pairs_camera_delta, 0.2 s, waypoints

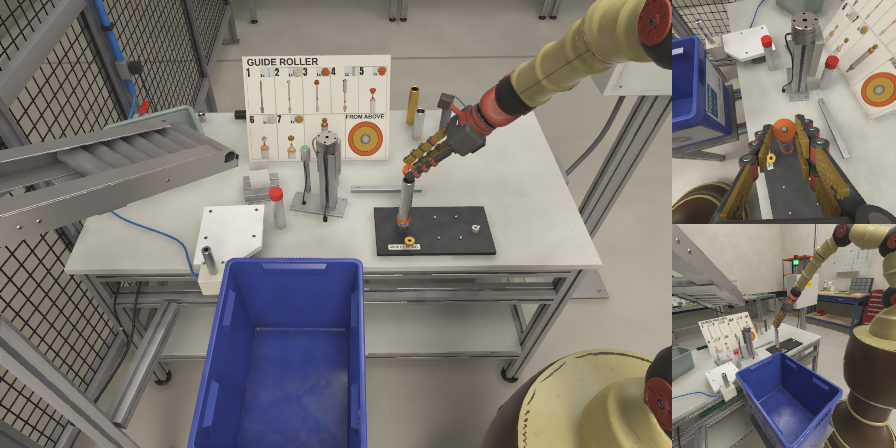R 179 -129 1096, -59 42 68, 23 -72 65, 32. Base. Camera 976, -1 -66 -75

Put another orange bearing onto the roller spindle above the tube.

position x=+0 y=+4 z=+4 rotation rx=+0.1 ry=+0.0 rz=+0.0 grip=-32 | base forward=+0 left=+0 turn_left=+0.0
